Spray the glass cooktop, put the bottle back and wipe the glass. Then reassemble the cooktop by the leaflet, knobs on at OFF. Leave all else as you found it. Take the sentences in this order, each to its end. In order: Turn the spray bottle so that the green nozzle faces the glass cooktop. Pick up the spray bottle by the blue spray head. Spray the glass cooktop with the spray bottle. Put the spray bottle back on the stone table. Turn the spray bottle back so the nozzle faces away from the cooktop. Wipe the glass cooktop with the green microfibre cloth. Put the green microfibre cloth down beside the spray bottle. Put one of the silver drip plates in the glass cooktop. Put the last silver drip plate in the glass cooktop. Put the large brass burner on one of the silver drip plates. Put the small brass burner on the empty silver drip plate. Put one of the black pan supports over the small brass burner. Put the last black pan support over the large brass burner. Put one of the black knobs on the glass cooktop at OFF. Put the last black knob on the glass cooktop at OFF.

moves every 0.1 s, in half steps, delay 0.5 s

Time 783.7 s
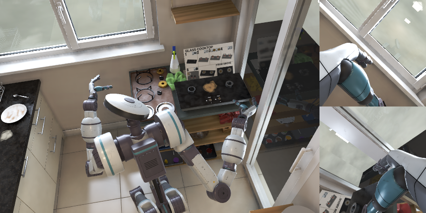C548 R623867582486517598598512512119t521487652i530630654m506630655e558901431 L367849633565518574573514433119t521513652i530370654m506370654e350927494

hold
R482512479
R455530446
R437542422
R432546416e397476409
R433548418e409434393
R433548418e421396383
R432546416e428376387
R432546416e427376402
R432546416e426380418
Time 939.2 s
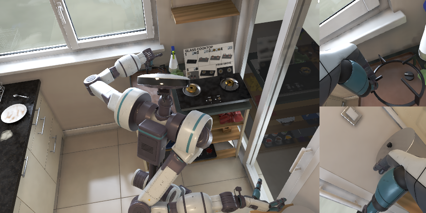C548 R619852407572516568566512426119t521486652i530630654m506630655e448846386 L456861681505600502532500405000t522452652i525434654m506436653e364818593

L585500464501538494500
L585498464501538496500
L585500464501538496500t500476490i504521491
L585500464501538494500
L585498464501536494500e532514513
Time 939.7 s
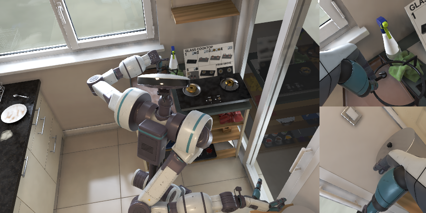C548 R619852407572517568566512426119t521486652i530630654m506630655e448846386 L476861672507600501502501400000t522452652i525434654m506436653e367821595

L584500465501536494500
L582502465501538496500
L580510465501538496500
L569522473501536494500
L555538477499532494500
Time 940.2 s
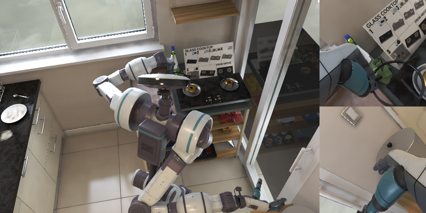C548 R619852407572517568566512426119t521486652i530630654m506630655e448846386 L498861663510599499468503405000t521452652i525434654m506436653e376827598

L532552485499520496500
L515558494500510498500t500476490i504522490m500505498
L504540497
L500514500
hold
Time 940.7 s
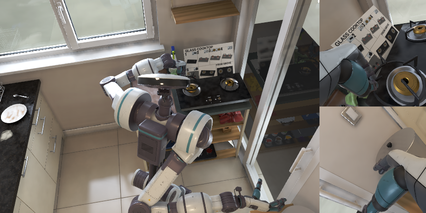C548 R619852407572517568566513426119t521486652i530630654m506630655e448846386 L519864654512599497439505421000t521452652i525434654m506436653e386832602

L500498500500500498500t499476490i502520491m501507497
hold
hold
L506504497i504522490
L509510493e505500503
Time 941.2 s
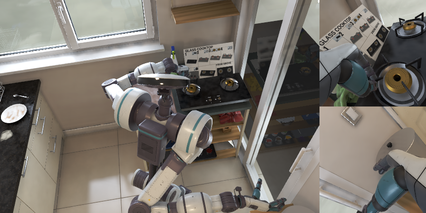C548 R619851407572516568566512426119t521486652i530630654m506630655e448846386 L522873653513599496434506425000t521452652i527434654m505435654e388836601

L507516493
L500516498i502520491
L496520501
L494518503
L496516503i504521490
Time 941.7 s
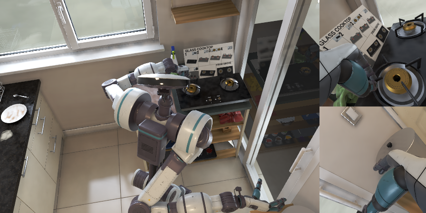C548 R619852407572517568566512426119t521486652i530630654m506630655e448846386 L523874652513599496434506426000t520452652i527434654m505435654e389837601

L496516501
hold
L498504500
hold
hold
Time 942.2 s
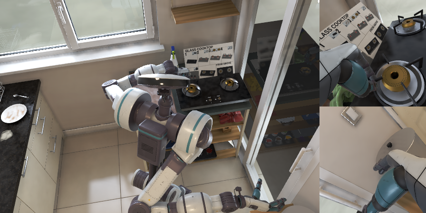C548 R619851407572516568566512426119t521486652i530630654m506630655e448846386 L523879652513599496434506425000t520453652i525434654m505435654e388838600

L498500502
L499500506
hold
Lt500482493i504516493m501506497
Lt500494498i502505498m500502499
Lt500501500i499500500m500499500
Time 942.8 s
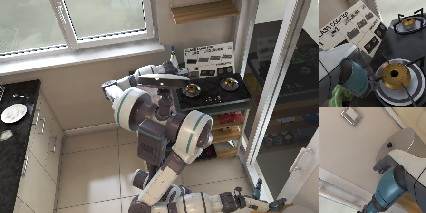C548 R619852407572516568566512426119t521486652i530630654m506630655e448846386 L522880653514599496434506425000t520453652i525435654m505434655e388838599

Li497499500
Li498499500
Lt500500499i499499500m500499500
Lt500502500i499497500m500497500
Lt501507500i500491500m500491499
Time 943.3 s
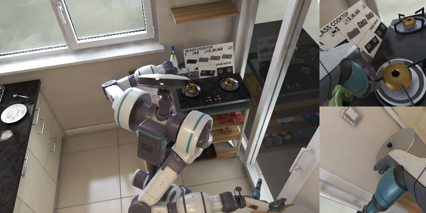C548 R619852407572516568566512426119t521486652i530630654m506630655e448846386 L522881653514599496434506425001t520455652i527434654m505433655e388838599

Li502492500
Lt501504501
Lt501500501i503498501
Lt501498501i503499501
hold
hold
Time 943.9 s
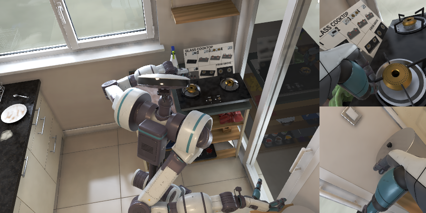C548 R619852407572516568566513426119t521486652i530630654m506630655e448846386 L522880653514599496434506425015t520461652i525426654m505425654e388838599

hold
Lt500497500i501503500m500501501
Lt500494500i501507500m500504501
Lt500494500m500505500
Lt500494499i500507499m500506499
Lt500494499i500507499m500506499
Lt500495500m500505500
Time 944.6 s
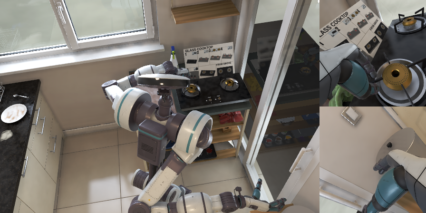C548 R619852407572516568566513426119t521486652i530630654m506630655e448846386 L522880653514599496434506425015t521460654i530424655m505424654e388838599

Lt500501500i499500500m500502500
Lt501490496i499507497m501502498
Lt503479492i499514494m501505497
L500498500t504472488i499518492m501508496
L500494500500498500500
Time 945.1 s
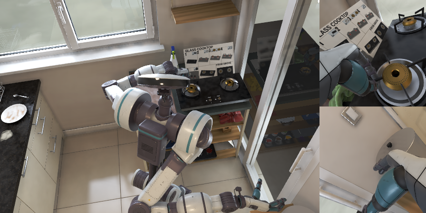C548 R619852407572516568566513426119t521486652i530630654m506630655e448846386 L522880653514599496434506425001t521453653i530432655m505431654e388838599

L502494500500494500500i499518492
L502498498500490500500
L501502496500492500500
L500504498500494500500
hold
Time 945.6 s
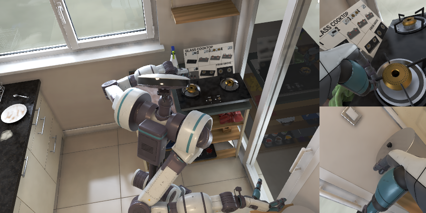C548 R619852407572517568566512426119t521486652i530630654m506630655e448846386 L522880653514599496434506425000t521451653i529433654m506432654e388838599

hold
hold
Lt503480493i502515494m500506497
Lt501493498i501505498m500502499
Lt500501500i499500500m500499500
